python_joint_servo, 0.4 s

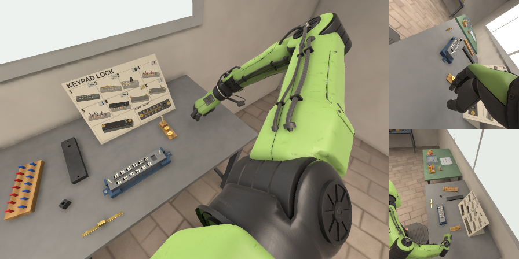R joints -49 107 88 34 36, 444 -447 113, 36 -10 -93, 26 97 0, 24, tips 15 28 124, 23 66 126, 6 66 125, -10 40 66. Torso joints 768. Base. Head -46 52. Camera 103 -54 667, 43 -45 -78, -72 -70 0
arm.servo_j([-0.853, 1.872, 1.533, 0.589, 0.630])
arm.gripper.move(0.024)
arm.move_thumb(0.015, 0.028, 0.124)
arm.move_index(0.023, 0.066, 0.126)
arm.move_middle(0.006, 0.066, 0.125)
arm.move_ring(-0.010, 0.040, 0.066)
torso.move(0.768)
base.move(0.000, 0.000, 0.000)
head.move(-0.799, 0.900)

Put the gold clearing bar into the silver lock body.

arm.servo_j([-1.003, 1.851, 1.518, 0.648, 0.622])
arm.move_thumb(0.015, 0.027, 0.124)
torso.move(0.770)
